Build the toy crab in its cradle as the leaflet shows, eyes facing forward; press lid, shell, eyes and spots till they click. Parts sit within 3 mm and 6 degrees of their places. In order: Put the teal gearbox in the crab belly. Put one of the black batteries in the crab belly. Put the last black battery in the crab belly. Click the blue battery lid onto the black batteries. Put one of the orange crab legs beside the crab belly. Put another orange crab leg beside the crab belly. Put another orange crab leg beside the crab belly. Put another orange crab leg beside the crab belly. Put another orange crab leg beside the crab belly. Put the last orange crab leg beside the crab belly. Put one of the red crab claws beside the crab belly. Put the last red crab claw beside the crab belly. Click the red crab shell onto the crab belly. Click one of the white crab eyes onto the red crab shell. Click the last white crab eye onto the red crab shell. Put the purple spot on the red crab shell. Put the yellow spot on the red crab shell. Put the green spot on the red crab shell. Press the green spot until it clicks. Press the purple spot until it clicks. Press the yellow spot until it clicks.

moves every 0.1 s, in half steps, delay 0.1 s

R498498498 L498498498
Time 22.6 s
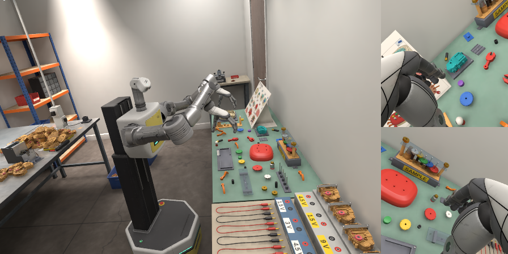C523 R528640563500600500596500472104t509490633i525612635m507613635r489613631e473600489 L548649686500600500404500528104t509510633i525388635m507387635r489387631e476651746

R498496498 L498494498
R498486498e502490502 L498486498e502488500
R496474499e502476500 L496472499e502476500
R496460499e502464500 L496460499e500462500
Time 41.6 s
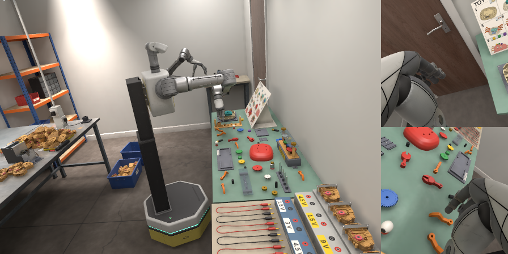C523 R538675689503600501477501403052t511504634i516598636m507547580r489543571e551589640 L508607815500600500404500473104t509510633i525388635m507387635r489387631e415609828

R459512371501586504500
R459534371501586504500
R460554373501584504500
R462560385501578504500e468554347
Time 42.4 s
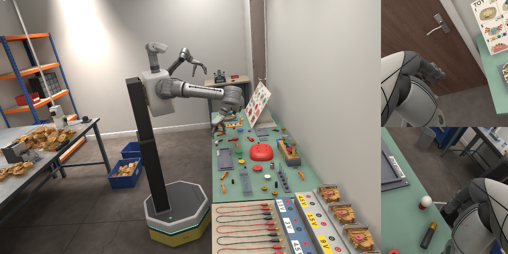C523 R526689649501600501408501460052t511504634i516598636m507547580r489543571e546601589 L508607814500600500404500473104t509510633i525388635m507387635r489387631e415609828

hold
hold
R500500498500500500500
hold
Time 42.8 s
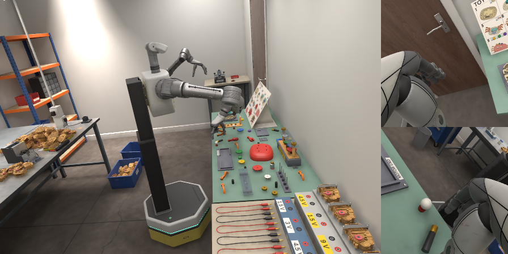C523 R525689648500600500408500462052t511504634i516598636m507547580r489543571e545601587 L508607815500600500404500473104t509510633i525388635m507387635r489387631e415609828

hold
hold
R499500496
hold
hold
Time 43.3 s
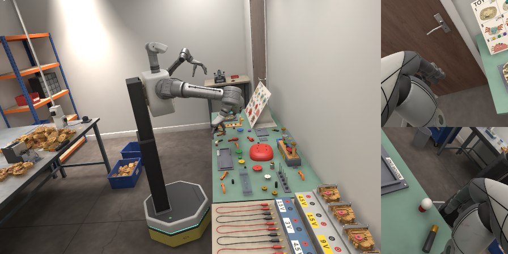C523 R525689648500600500408500462052t511504634i516598636m507547580r489543571e545601587 L508607815500600500404500473104t509510633i525388635m507387635r489387631e415609828

hold
R498504498t500503500i500497500
R498510498t501504500i500496500
R498518498t501505500i500496500
R500522498t501504500i500496500
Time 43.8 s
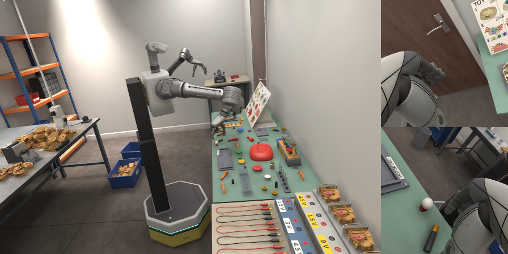C523 R525690648500600500408500462048t511507634i516595636m507547580r489543571e545602587 L508607815500600500404500473104t509510633i525388635m507387635r489387631e415609828

R500524498t501504500i500496500
R500524498500500500500t501504500i500495500
R498518498t501504500i500495500
R498512498t501503500i500495500
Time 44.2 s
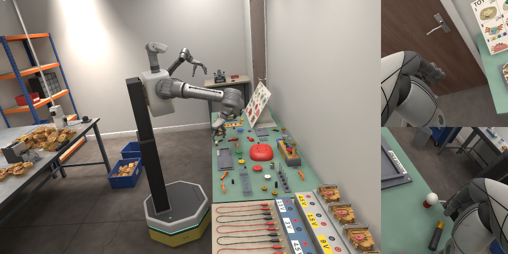C523 R526695648500600500408500462041t512511634i516590636m507547580r489543571e545605588 L508607815500600500404500473104t509510633i525388635m507387635r489387631e415609828

Rt500503500i500495500
Rt500503500i500495500
Ri500495500
Rt500502500i500495500
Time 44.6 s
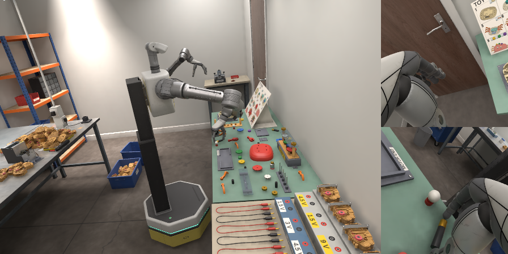C523 R525697648500600500408500462034t513515634i516583636m507547580r489543571e544606588 L508607815500600500404500473104t509510633i525388635m507387635r489387631e415609828

Rt500502500i500495500
Rt500503500i500494500
Rt500501500i500497500
Rt500507499i501493498m500500499r500500498
Rt501513498i502488497m500500496r500500497
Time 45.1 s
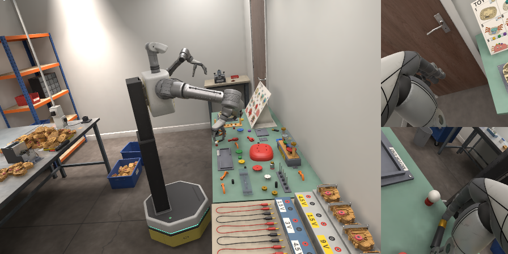C523 R525697648500600500408500462031t513516634i516579636m507547580r489543571e544606588 L508607815500600500404500473104t509510633i525388635m507387635r489387631e415609828

R500492498t501515498i502487497r500500497
R498480500t501515498i501486497m500500497r500500497
R499452508500504500500t501515498m500500497r500500497
R502424524500512500500t501515498m500500497r500500497
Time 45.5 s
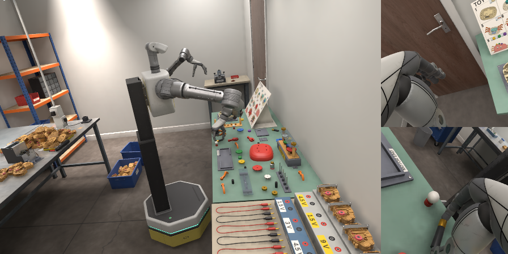C523 R525694648500600500407500462029t513517634i517578635m507547575r489544567e545603587 L508607815500600500404500473104t509510633i525388635m507387635r489387631e415609828

R509404557500530500500t501515498m500500497r500501497
R512400589500546500500t501515498m500500497r500501497
R514408617500560500500t501515498m500500497r500501497
R517424633500568502500t501515498m500500497r500501497
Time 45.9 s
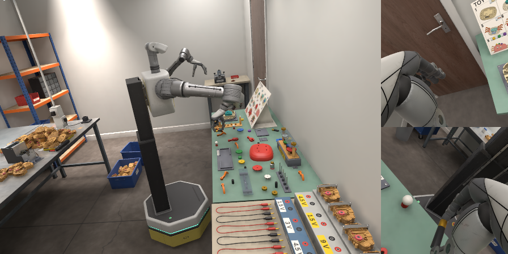C523 R527677659501600500402501480029t513517634i516578635m507547572r489544564e547597590 L508607815500600500404500473104t509510633i525388635m507387635r489387631e415609828

R518452639502570502500t501515498m500501497
R518478639502572500500t501515498r500501498e514508565
R518494639502572500500t501515498m500501499r500501499e513506569
R518498639502572500500t501515498e512504573
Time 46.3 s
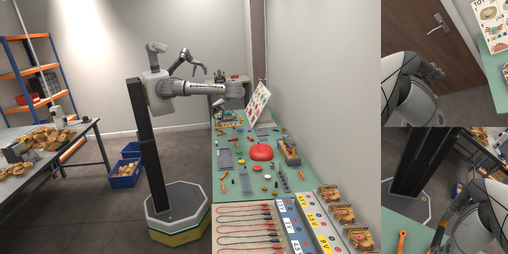C523 R531667687500600499404500528030t513517634i516578635m507548568r489546561e550596602 L508607815500600500404500473104t509510633i525388635m507387635r489387631e415609828

R518500639504572497500t501515498e508506576
R518498639504572497500t501515498
R518498641504572497500t501515498
R518502639504572497500t501515498
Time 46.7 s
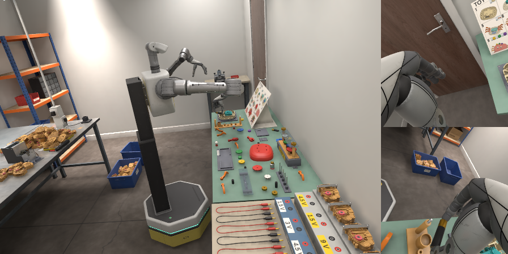C523 R535666715499600498430501571030t513517634i516578635m507548568r489546560e552596618 L508607815500600500404500473104t509510633i525388635m507387635r489387631e415609828

R518506641504572497500t501515498
R518514639504572497500t501515498
R517538633504570497500t500515498
R515562619504562497500t500515498
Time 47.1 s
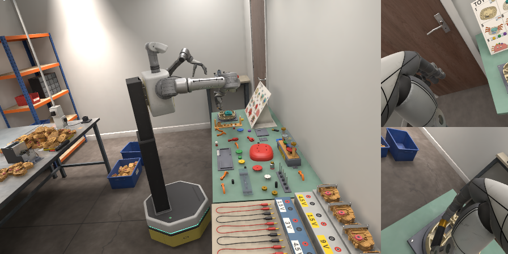C523 R539668744499600498473501596030t513517634i516578635m507548568r489546560e551590641 L508607815500600500404500473104t509510633i525388635m507387635r489387631e415609828

R512576587504546497500t500515498
R507574556503530495500t500515498e461514587
R504552524503516495500t500515498e474510555
R501528508t500515498e486512527
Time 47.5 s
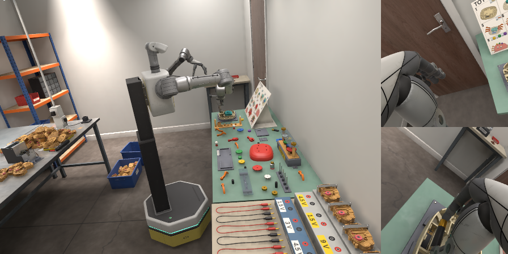C523 R541684764499600499508501600030t513517634i516578635m507548568r489546560e542590665 L508607815500600500404500473104t509510633i525388635m507387635r489387631e415609828

R502512498t500515498e494508511
Rt500515498e497508505
Rt500515498
Rt500515498
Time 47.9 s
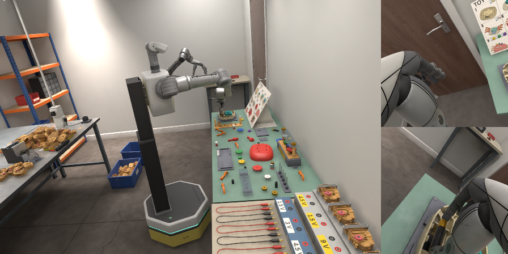C523 R542686765500600500509500600030t513517634i516578635m507548568r489546560e542590666 L508607815500600500404500473104t509510633i525388635m507387635r489387631e415609828

Rt500515498
Rt500515498
R495496497t500515498
Rt500515498
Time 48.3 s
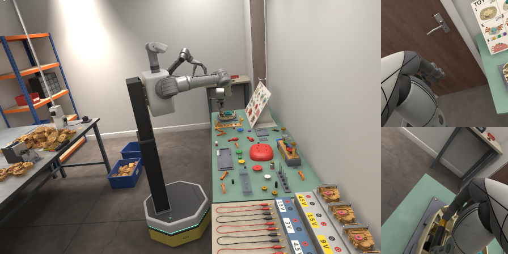C523 R542686765500600500509500600030t513517634i516578635m507548568r489546560e542590666 L508607815500600500404500473104t509510633i525388635m507387635r489387631e415609828

Rt500515498
Rt500515498
Rt500515498
Rt500515498
R497498496498502500500t500515498
R497502496t500515498e494498513
R498506498498502500500t500515498
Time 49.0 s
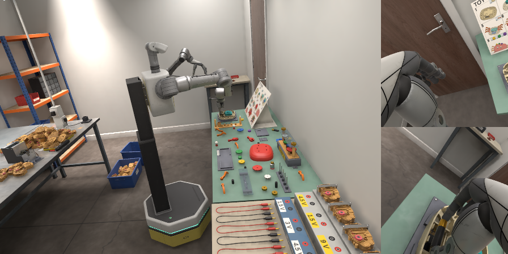C523 R542686765500600499510501600030t513517634i516578635m507548568r489546560e541589667 L508607815500600500404500473104t509510633i525388635m507387635r489387631e415609828

R498510498t500515498
R497510496500502500500t500515498
R497512496t500515498
R497510496t499515498
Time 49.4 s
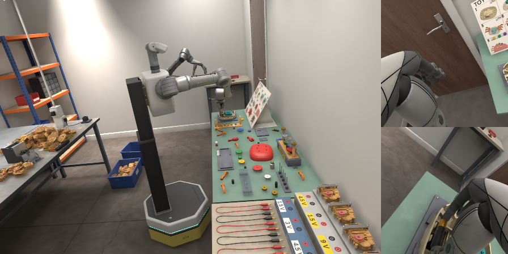C523 R541689765499600499511501599030t513517634i516578635m507548568r489546560e541590668 L508607815500600500404500473104t509510633i525388635m507387635r489387631e415609828

R497510496t499515498
R499506496t499515498
R500504498t499515498
Rt499515498
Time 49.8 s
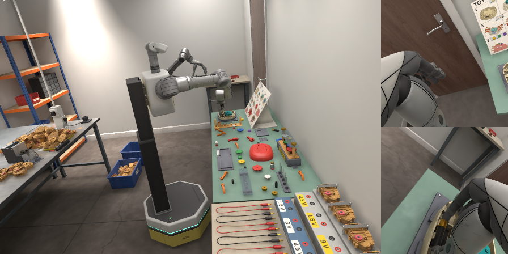C523 R541691765499600499511501599030t513517634i516578635m507548568r489546560e540592668 L508607815500600500404500473104t509510633i525388635m507387635r489387631e415609828

Rt499515498
R497500496t499515498
Rt499515498i502486498
Rt499515498
Rt500508499i501493499
Rt500499500i500500499
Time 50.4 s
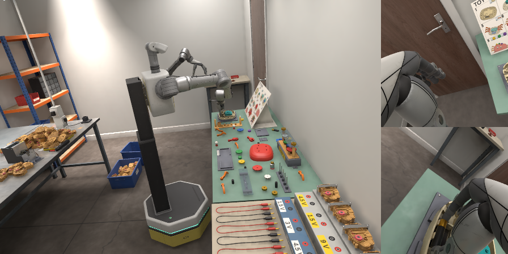C523 R542691765500600499511501599030t513517634i516578635m507548568r489546560e540592668 L508607815500600500404500473104t509510633i525388635m507387635r489387631e415609828

Ri500501500
Rt500499500
Rt500499500i500501500
Rt500499500
Rt500497500i500504500
hold
Rt500499500i500504500
R498498498t500501500
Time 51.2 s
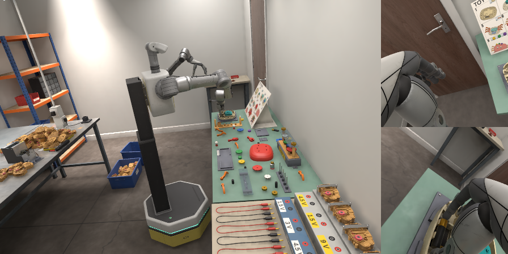C523 R542691765500600499511501599037t512513634i516583635m507548568r489546560e540592669 L508607815500600500404500473104t509510633i525388635m507387635r489387631e415609828

Ri500501500m500500501
Ri500501500m500499506r500498505
R497494496t500501500r500499506
R497488496t500501500i500501500m500500507r500499507
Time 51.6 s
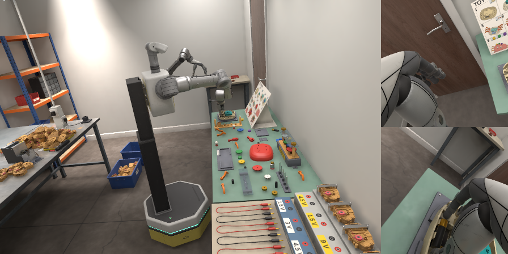C523 R541691765499600499511501599036t513514634i516585635m507547572r489545563e540592669 L508607815500600500404500473104t509510633i525388635m507387635r489387631e415609828

R500482498t500501500m500500506r500499506
R498480498m500500505r500499505
R497484496m500500503r500499503
R497490496
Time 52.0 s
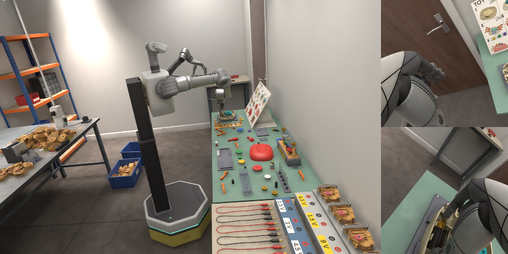C523 R542689765500600499511501599035t513515634i516585635m507547578r489544570e541589669 L508607815500600500404500473104t509510633i525388635m507387635r489387631e415609828

Rm500500501
hold
hold
R499498494502500500500t500502500i500497500
R499498492t501505500i500493500
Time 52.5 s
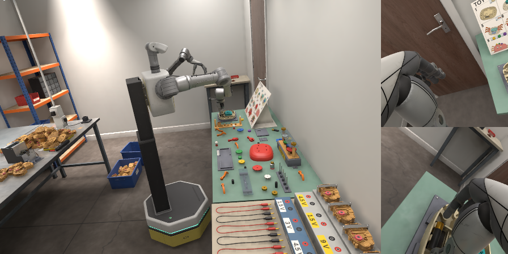C523 R541688765499600499511501599035t513515634i516585635m507547580r489543571e541588668 L508607815500600500404500473104t509510633i525388635m507387635r489387631e415609828

R499498492502500500500t501508500i500490500
Rt502510500i500489500
Rt501509500i500489500
Rt501509500i500496500
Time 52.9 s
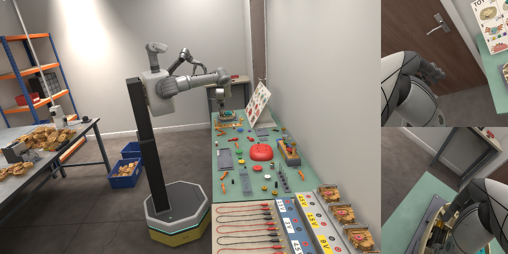C523 R542688764500600500511500599023t514522634i516576635m507547580r489543571e541588667 L508607815500600500404500473104t509510633i525388635m507387635r489387631e415609828

Rt501508500i500496500
Rt500501500i501497500
R500494498t500504498i501491498m500500498r500500498
R500492498t500501500i500499500m499500500r500500501
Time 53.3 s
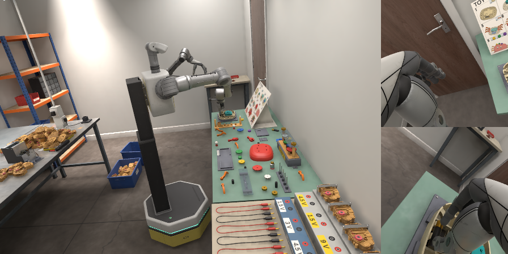C523 R542688764500600500511500599011t515531634i517568635m507547580r489543571e541588667 L508607815500600500404500473104t509510633i525388635m507387635r489387631e415609828

R498498498i499500500r500500501
R497508496t500505499i500497499m500500499r500500499
R497514496t500500501i500502501m500500501r500501500
R497514496t500502500i500499500r500501500
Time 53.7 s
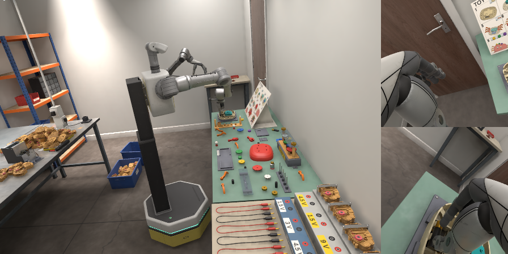C523 R542688764500600500511500599007t516533634i517565635m506547579r489543571e541589668 L508607815500600500404500473104t509510633i525388635m507387635r489387631e415609828

R497520496t500506499i500496499m500500499r500500499
R497526496t501510497i501492497m500500496r500500497
R499530496t500506498i501496499r500500497
R499528496t500501500i500501501m500500497r500500497
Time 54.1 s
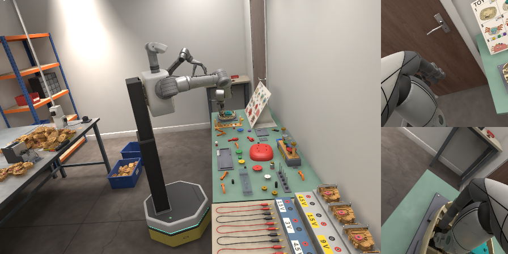C523 R542690764500600500511500599000t517539633i518560633m507547578r489544569e541591668 L508607815500600500404500473104t509510633i525388635m507387635r489387631e415609828

R497522496t499496501i499506502m500500497r500500497
Ri499506502m500500497r500500497
R497514496t499494502i499507502r500501498
R497506496t498494503m501500500r500501500
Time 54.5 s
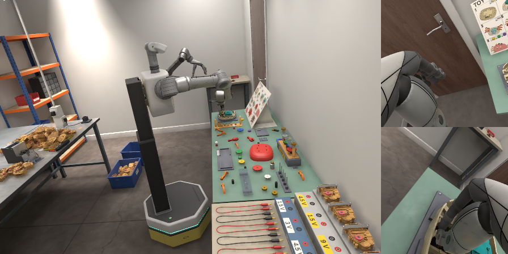C523 R542692764500600500511500599000t517542631i518558632m507547574r489544565e540593668 L508607814500600500404500473104t509510633i525388635m507387635r489387631e415609828

R497502496t498493503i498508503m500500502r500500502
R497498494
Rm499500502r500499502
R499500494i499505501m500500502r500499502
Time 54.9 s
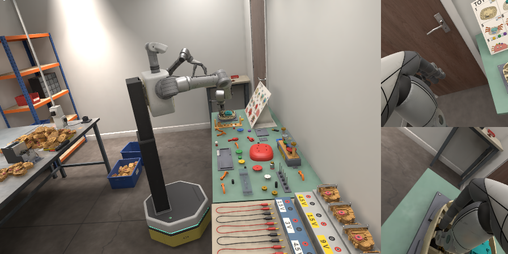C523 R542691764500600500511500599001t517538633i517563634m507547575r489544567e541592668 L508607815500600500404500473104t509510633i525388635m507387635r489387631e415609828

hold
Rm500500502
R497500496t499497501r500500501
R497492496t498490501i499510501r500500501
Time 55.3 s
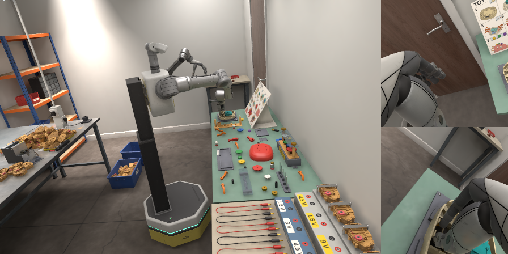C523 R542691764499600500511500599003t516537634i517565635m507547577r489543568e541592668 L508607815500600500404500473104t509510633i525388635m507387635r489387631e415609828

R497480496t496477501i499523502m500500502r500500502
R498450498t495471500i499529501r500500502
R497422496t496477499i500523499m500500502r500500502
R494400487500506500500
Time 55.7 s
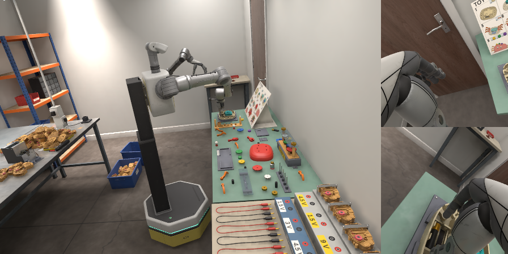C523 R542685764500600500511500599041t512512635i516591637m507547579r489543571e541587668 L508607815500600500404500473104t509510633i525388635m507387635r489387631e415609828

R488396474501516504500
R485402454501530506500i500501500
R480420434502544510500
R485450419504554510500
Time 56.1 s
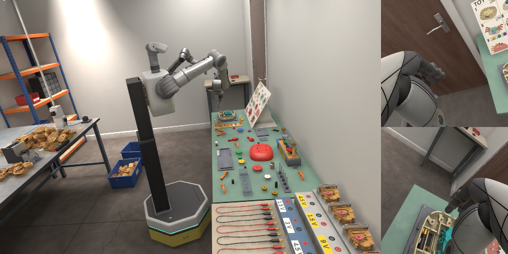C523 R539665758497600501525500597053t511504634i516598635m507547580r489543571e536558670 L508607815500600500404500473104t509510633i525388635m507387635r489387631e415609828

R490476412504556510500
R498494409506556509500
R504500408506558509500
R512502409506558509500e516486461
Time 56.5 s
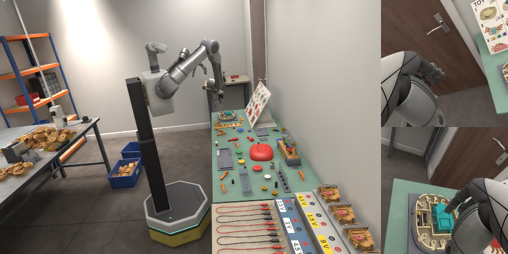C523 R538660740492599507561499579053t511503634i516598635m507547580r489543571e527538670 L508607815500600500404500473104t509510633i525388635m507387635r489387631e415609828

R522500409507558507500e535502442
R534500408507556507500e550516419
R548502405509556505500e558530404
R564502405509556505500e564546381
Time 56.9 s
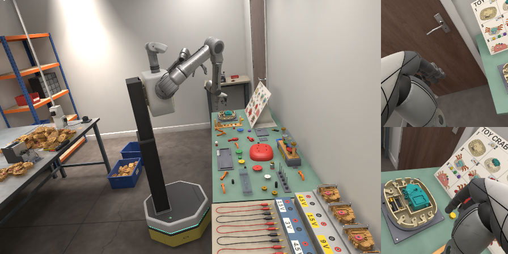C523 R544660722491598516588500548053t511503634i516598635m507547580r489543571e534536657 L508607815500600500404500473104t509510633i525388635m507387635r489387631e415609828

R576502405511556502500e564562364
R592502402511558502500e554574354
R606500402510558500500e541584352
R620500402510556500500e527596352
